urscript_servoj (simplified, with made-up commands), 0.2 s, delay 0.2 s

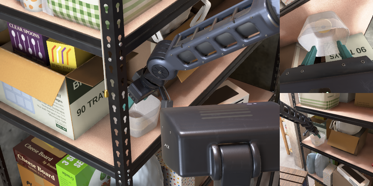R joints -76 6 -2 123 -15 21 24, 340 522 92, 24 46 -85, -88 47 1, 63. Camera -673 184 920, 76 24 -60, 28 -96 -3
servoj([-1.3246, 0.1090, -0.0429, 2.1389, -0.2634, 0.3669, 0.4206])
rq_move(109)

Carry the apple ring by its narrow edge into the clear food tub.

servoj([-1.3459, -0.0204, -0.0580, 2.2297, -0.3913, 0.2742, 0.4971])
rq_move(58)
